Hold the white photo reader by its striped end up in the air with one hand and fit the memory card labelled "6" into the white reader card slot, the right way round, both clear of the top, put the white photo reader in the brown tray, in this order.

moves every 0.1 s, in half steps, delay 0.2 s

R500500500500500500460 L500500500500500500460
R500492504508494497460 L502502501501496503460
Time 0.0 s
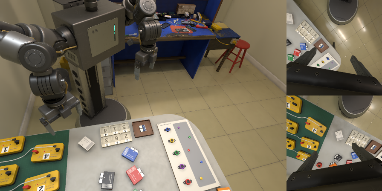C547 R436642335500600500561500579110e380548346 L513627402500600500561500579110e511532467

R501482512519484494460 L503506499504490505460
R499466520533472488460 L505510498509482509460
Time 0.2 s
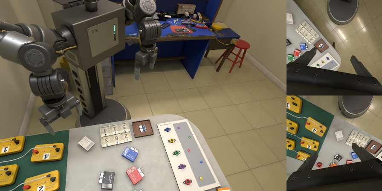C547 R436642335501600502560498580105e379548346 L513627402500600500560500580108e511532467

R494452524545460483466 L505512498513476514460
R489438530553450476500 L510516498514472516460
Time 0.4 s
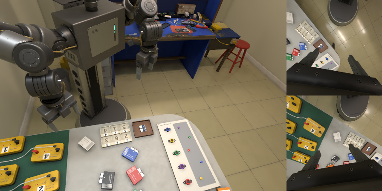C547 R436638337504599512552488584076e376549346 L513628402497600503556499583079e513534466

R483426536557442469500 L513518497515468519460
R481422542558442462500 L513518497515466519466
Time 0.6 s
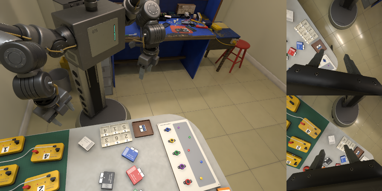C547 R435633339508595531536468588056e373550347 L514629402491599507547498588050e516537464

R479424545557444455500 L511518497517466520500
R476426551556446448500 L511518497517466520500
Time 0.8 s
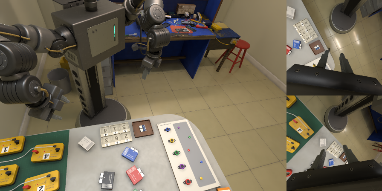C547 R433625343512586551513448585056e372550348 L515631402483598511537496593022e520541462

R472426555555446441500 L509518496517466520500
R476424560555448434500 L509518496517466520500
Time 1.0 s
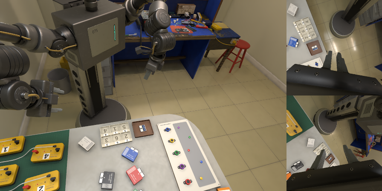C547 R431617348514572568487433573056e373549348 L516633401475596514526493596016e524545460

R484426562552452430500 L511518497517466520500
R491448556547464434500 L511516497516466517500
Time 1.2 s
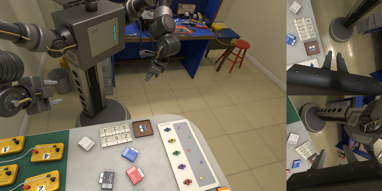C547 R428610354515555582459428556056e374546350 L517635401466593516515488598016e528550459

R495482549544478442500 L510514494514468516500
R499508540539490450500 L506512492512472515500
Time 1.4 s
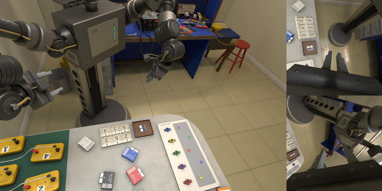C547 R428604360514537592436433537056e373547349 L519636401458589517504483598016e532555458

R506516532533494458500 L505512491513474514500
R515514528524498467500 L505512494511478513500
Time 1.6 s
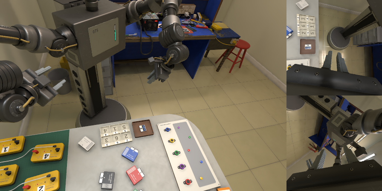C547 R428604364515521596423441525056e363565342 L520638400452586516495479598016e536559458

R522508527519502472500 L508510497510478512500
R526498527520506474500 L509510500510480512500
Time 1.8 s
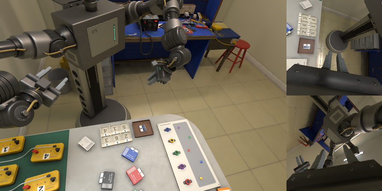C547 R429606366515511598416449519056e357587338 L520639399447583516488474596016e538562457

R526490524519506476500e476642521 L507506499508482511500
R525486522521506477500e498624512 L504506497508484511500
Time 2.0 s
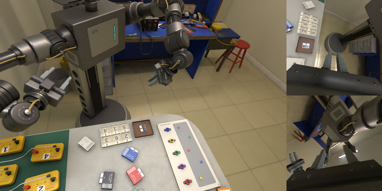C547 R432606369517503598412456517056e352605339 L521640399442580515482470594016e541565458

R533484524522504475500e527628505 L505508494508482511500
R550478530527502469500e560648502 L508512493510478512500
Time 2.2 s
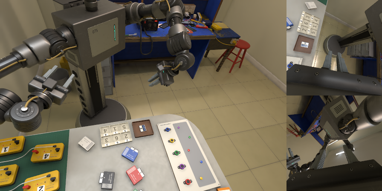C547 R433604371518496598409462516056e351616340 L521640398439578513478467592016e543568458

R564466537532500460500 L510512494511474513500
R583480540524500454500e615622492 L512512495512472515500
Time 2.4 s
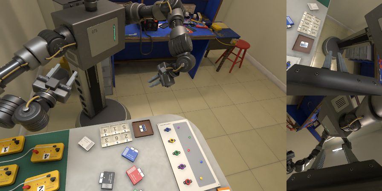C547 R437603374518486597405471513056e356630340 L522641397435575512473463589016e545571458

R604516538505504446500e618550471 L513514493515470519500
R621548536488506440500e620492454 L514516491515468519500
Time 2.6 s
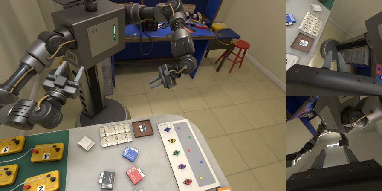C547 R445600378514474596402485510056e368644339 L523642397430571508467458584016e548574459

R625562533476506438500e629464450 L512516490516468517500
R619564527468506441500e629440452 L512514490514470516500
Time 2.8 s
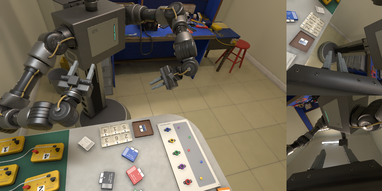C547 R457604381509474596401506511056e380644335 L524644396425566504461451578016e551580460

R607572524459504440500e620412456 L511512492514470516500
R598582519453502442500 L511512492514472516500
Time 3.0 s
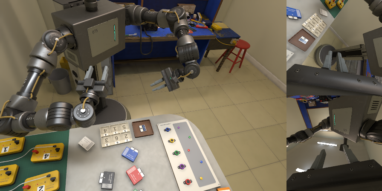C547 R469610384506482598404528511056e394639330 L525646395421562499456444570016e553584462

R590592513444500442500 L511512492514470516500
R586602504438494441500 L512514490513470518500
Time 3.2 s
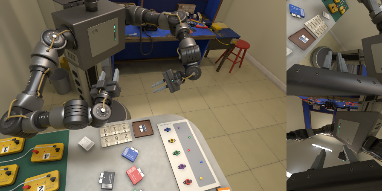C547 R479618387504496600412548505056e405629326 L526647394418557494452438563016e556589463

R580608494432488440500 L514514489515468519500
R573608486428480443500 L517516489515466519500
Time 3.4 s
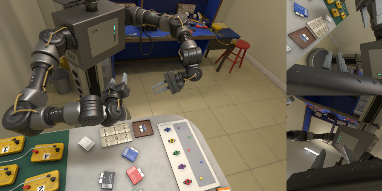C547 R488627387503515599424564493056e415618325 L527648393416553488450433555016e559594466

R565606479428474447500 L517514489515464519500
R559602472427468449500 L514516489517466520500
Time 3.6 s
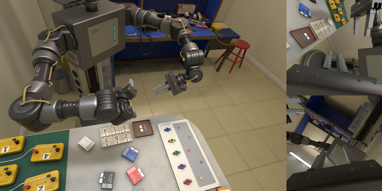C547 R495638386502537593439574472056e425607326 L529650392414548481449427545016e561599468

R554600469427462453500 L515516488517466520500
R551598463426458460500 L515516488517466520500
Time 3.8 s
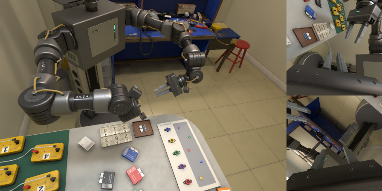C547 R501648384501558582456574449056e434600329 L531651391414543473449421534016e564605472

R547594461430456466500 L517514489515464519500
R546588459429454472500 L519516490516464517500
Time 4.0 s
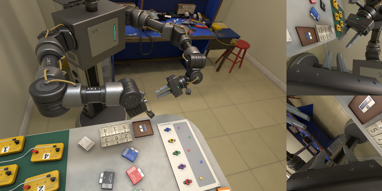C547 R506658380500576565476563426056e442594332 L532653389415539466452416523016e565611475

R542586458428450478500 L520518488517464520500
R540584458428450483500 L518516487517466520500
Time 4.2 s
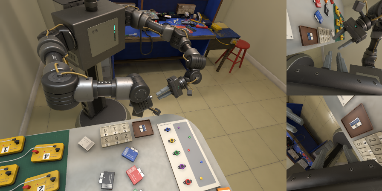C547 R511667376499589545494545411056e450591336 L534655388417536457455412512016e567618480

R532586460436454489500 L518518487515466519500
R525584468447462493500 L520516488515466519500
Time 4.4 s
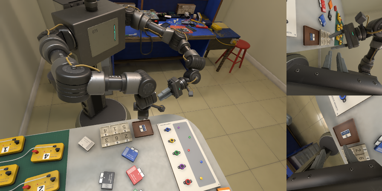C547 R515675371499598522513521403056e458588342 L536656387420533450460408502016e568624483

R515574485470478498500 L517516489515468519500
R503560499492496498500 L515514492512472515500
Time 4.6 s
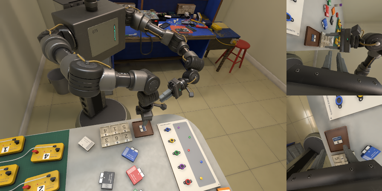C547 R517683367499600502527503404056e464590347 L538658386425531442466406493016e568630487

R497540505505506498500 L511512492510478512500
R495520504 L507508495507484508500
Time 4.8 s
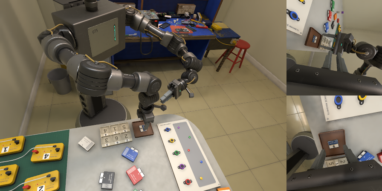C547 R518689367499600498530498405056e467593348 L540660385429530436473405485016e567634490

L504504497504492505500
R498500504500500500500
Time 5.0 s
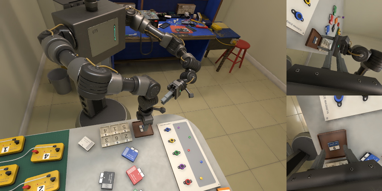C547 R518692367500600500528500404056e466595348 L540661384432530433477405481016e567637492

hold
R500500500
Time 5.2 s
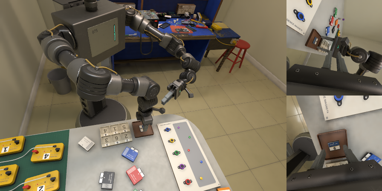C547 R518692367500600500528500404056e466595347 L541661384433530432478405480016e567637492

hold
R500500500
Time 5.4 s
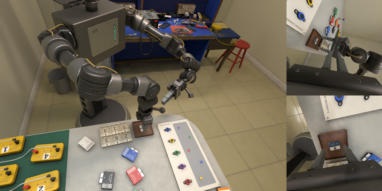C547 R518692367500600500528500404056e466595347 L541661384433530432478405480016e567637492

hold
hold
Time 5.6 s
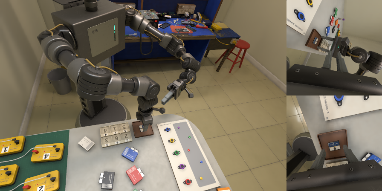C547 R518692367500600500528500404056e466595348 L541661384432530432478405480016e567637492

R500502500
R500514500e506502505
R498526499 Le495508497
R497532501
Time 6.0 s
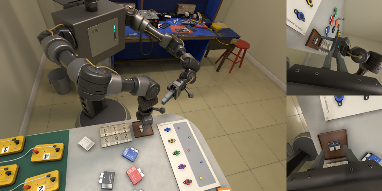C547 R518692367500600500528500404056e467596348 L541661384432530432478405480016e567637492

R497532501500498500500
R500524500 L501498498
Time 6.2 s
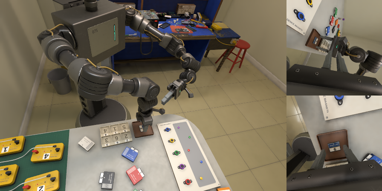C547 R518695367500600500528500404056e467597348 L541661384432530432478404480016e567638492

R500516500
hold
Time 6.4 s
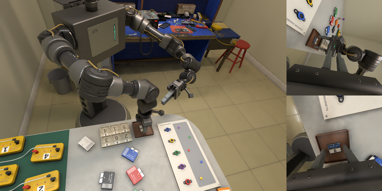C547 R517699367500600500529500404056e468599348 L541661384432530433478405480016e567638492

hold
R500500500
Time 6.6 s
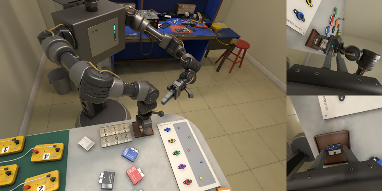C547 R517700367500600500529500404056e468600348 L541661384432530433478405480016e567638492

hold
hold
R500500500500500500477
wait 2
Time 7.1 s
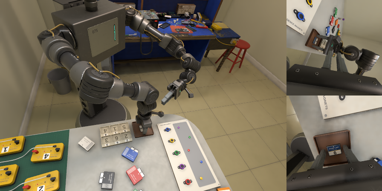C547 R517700367500600500529500404056e468600348 L541661384432530433478405480016e567638492

hold
hold
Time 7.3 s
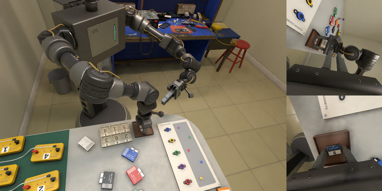C547 R518700367500600500529500404042e468600348 L541661384432530432478405480016e567638492

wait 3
R500478500
R500454500500506500500
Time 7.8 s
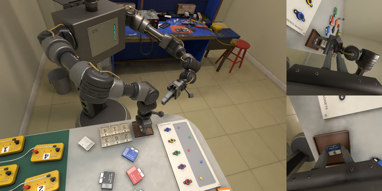C547 R518700367500600500529500404042e468600348 L541661384432530432478405480016e567638492

R504432505504530502500
R509428509509556505500
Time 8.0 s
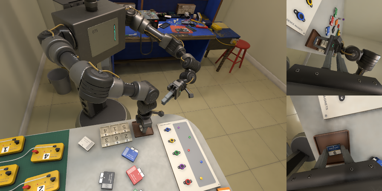C547 R518696367500600500528500404042e467597348 L541661384432530433478405480016e567638492

R514436512512580506500
R519450512514592507500
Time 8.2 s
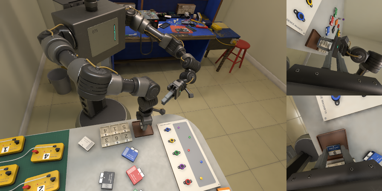C547 R518689368499600503510503401042e466594348 L541661384432530432478405480016e567638492

R519462515514598507500e501490503
R519468515514598507500e499488502
